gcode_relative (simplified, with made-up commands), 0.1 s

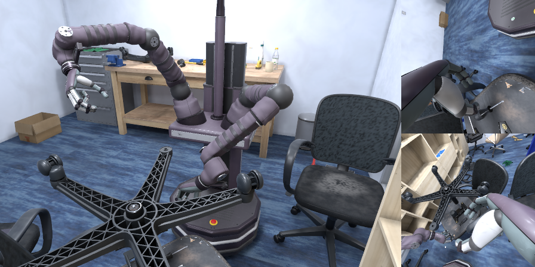R 623 -269 1084, -24 72 -65, 94 1 -34, 62, tips 15 3 139, 24 81 140, 6 80 141, -9 32 70, -22 32 62. L 583 45 617, 52 -16 -84, 51 85 16, 47, tips 15 -11 140, 24 -72 140, 6 -73 140, -9 -33 70, -22 -32 63. Camera 1365 404 1370, -86 -32 -41, -34 94 0

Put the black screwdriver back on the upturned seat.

T1 G91 G1 X0.0 Y0.0 Z0.0 A0.0 B0.0 C0.0 S62.9
